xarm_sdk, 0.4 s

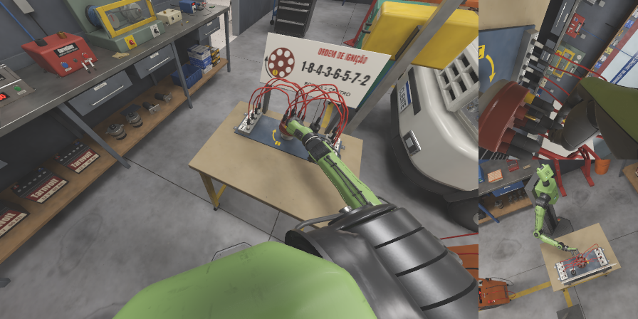R 581 -459 180, 80 -59 -13, 60 79 7, 2, tips 16 36 124, 16 60 125, 7 45 63, -10 43 56. Base. Head -18 56. Camera 118 -22 700, 53 -17 -83, -31 -95 0
arm.set_servo_cartesian([581.3, -458.9, 179.9, 151.1, 81.3, 114.1])
arm.set_gripper_position(15)
arm.move_thumb(15.8, 35.5, 123.7)
arm.move_index(15.9, 59.8, 125.3)
arm.move_middle(6.7, 44.6, 63.2)
arm.move_ring(-10.2, 43.5, 55.6)
base.move(0.0, 0.0, 0.0)
head.move(-18.1, 56.0)

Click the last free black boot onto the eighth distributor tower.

arm.set_servo_cartesian([579.8, -462.5, 172.5, 153.1, 81.7, 116.1])
arm.set_gripper_position(0)
arm.move_thumb(17.9, 55.0, 116.5)
arm.move_index(19.2, 37.7, 116.3)
arm.move_middle(6.6, 44.7, 63.2)
arm.move_ring(-10.2, 43.5, 55.7)
base.move(-0.2, 0.0, 0.0)
